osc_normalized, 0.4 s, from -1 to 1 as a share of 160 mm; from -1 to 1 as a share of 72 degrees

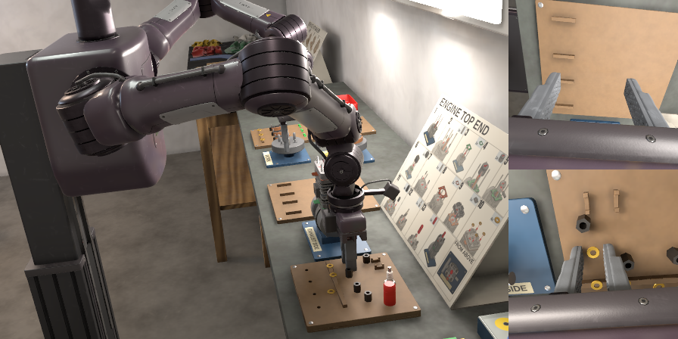R 478 -134 16, 0 0 -100, 2 -100 0, 21. L 453 254 129, 0 0 -100, 100 1 0, 69. Base. Camera 278 -1108 630, 3 93 -38, 99 -8 -11

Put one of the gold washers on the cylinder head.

[-0.004, 0.004, 0.037, 0.000, 0.000, 0.000, 0.83, 0.000, 0.000, 0.000, 0.000, 0.000, 0.000, -0.26, 0.000, 0.000, 0.000]
